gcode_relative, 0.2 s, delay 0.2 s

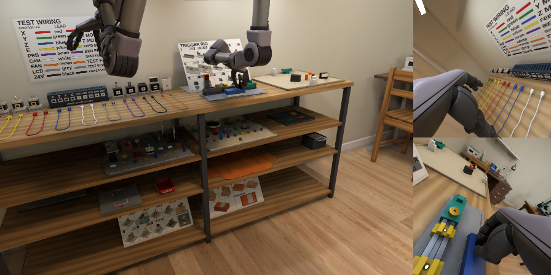R 302 -355 906, 0 0 -100, -53 -85 0, 12, tips 15 33 124, 22 60 126, 5 60 125, -12 41 61, -27 39 55. L 472 334 1141, 12 23 -97, -62 -74 -25, 96, tips 15 12 123, 26 -105 124, 5 -106 125, -16 -106 122, -40 -102 103. Base. Camera -772 635 1236, 75 -53 -39, -59 -80 -5

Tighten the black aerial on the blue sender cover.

T1 G91 G1 X-0.2 Y0.5 Z2.5 A0.5 B-0.1 C15.2 S13.9
T1 M100 (thumb) 0.0 -1.1 0.1
T1 M100 (index) 0.0 1.0 0.0
T1 M100 (middle) 0.0 1.0 0.0
